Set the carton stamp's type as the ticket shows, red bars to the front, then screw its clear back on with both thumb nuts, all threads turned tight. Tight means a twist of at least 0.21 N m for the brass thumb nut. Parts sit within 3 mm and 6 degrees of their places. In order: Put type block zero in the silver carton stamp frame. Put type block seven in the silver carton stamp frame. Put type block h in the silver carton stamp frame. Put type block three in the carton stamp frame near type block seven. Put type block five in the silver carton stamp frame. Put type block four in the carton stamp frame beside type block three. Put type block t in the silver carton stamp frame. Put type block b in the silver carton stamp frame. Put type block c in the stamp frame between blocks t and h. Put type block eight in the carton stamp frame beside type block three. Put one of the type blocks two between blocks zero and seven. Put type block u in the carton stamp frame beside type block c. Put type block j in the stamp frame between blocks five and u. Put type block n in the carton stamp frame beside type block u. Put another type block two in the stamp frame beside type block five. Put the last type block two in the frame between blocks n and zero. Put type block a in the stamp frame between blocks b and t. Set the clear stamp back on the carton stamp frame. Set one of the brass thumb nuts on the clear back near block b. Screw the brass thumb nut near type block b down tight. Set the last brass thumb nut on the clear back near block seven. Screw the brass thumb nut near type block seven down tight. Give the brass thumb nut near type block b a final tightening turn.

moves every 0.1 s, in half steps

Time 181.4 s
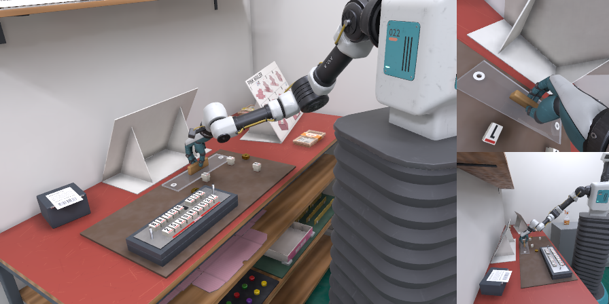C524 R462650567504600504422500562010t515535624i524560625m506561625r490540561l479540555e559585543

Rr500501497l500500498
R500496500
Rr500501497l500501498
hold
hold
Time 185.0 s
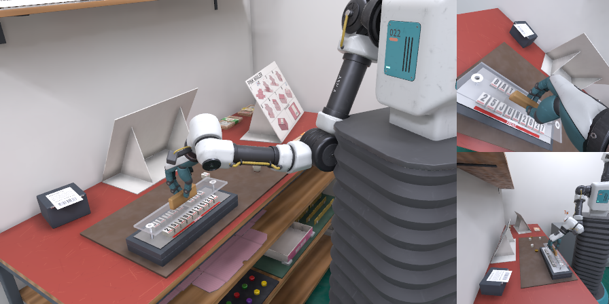C524 R459631479503600505422499562010t515535623i524560626m506561625r490543556l478542551e554603475

R502500500
R504498497
R502498496
R498498498
R500500496
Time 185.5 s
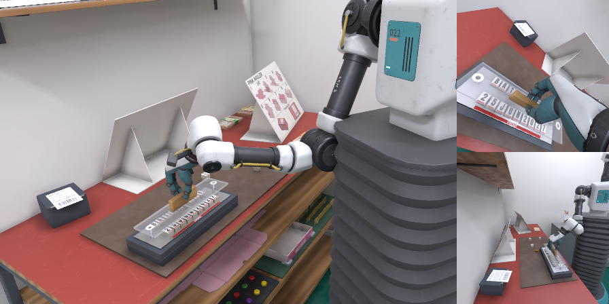C524 R459632479503600505421499562010t515535623i524560626m506561625r490543556l478542551e554603475

R504502497
R504504499
R500504502
R502504502
R506504499
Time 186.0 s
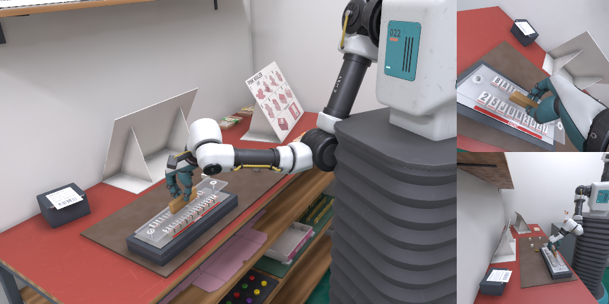C524 R459634479503600505421499562010t515535624i524560626m506560625r490543556l478542551e554604476

R504504497
R500504498
hold
R502496498
hold
